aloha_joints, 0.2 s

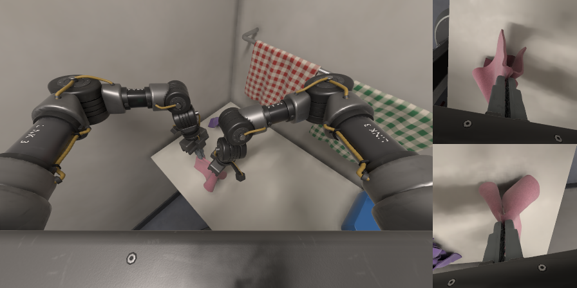R joints 80 7 -106 112 -69 -27 140, 411 -4 158, 17 19 -97, -78 62 -2, 4. L joints 80 16 -100 92 -70 3 37, 466 68 159, -18 -19 -97, 78 -62 -2, 3. Torso joints 856. Base. Head 0 56. Camera 121 1 760, 56 0 -83, 0 -100 0
[1.393, 0.279, -1.742, 1.600, -1.214, 0.046, 0.637, 0.03, 1.398, 0.115, -1.842, 1.957, -1.208, -0.478, 2.449, 0.03, 0.856, 0.000, 0.000, 0.000, 0.001, 0.977]

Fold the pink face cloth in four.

[1.396, 0.287, -1.703, 1.637, -1.225, 0.017, 0.786, 0.01, 1.428, 0.177, -1.822, 1.966, -1.178, -0.417, 2.265, 0.01, 0.856, 0.000, 0.000, -0.001, 0.000, 0.977]
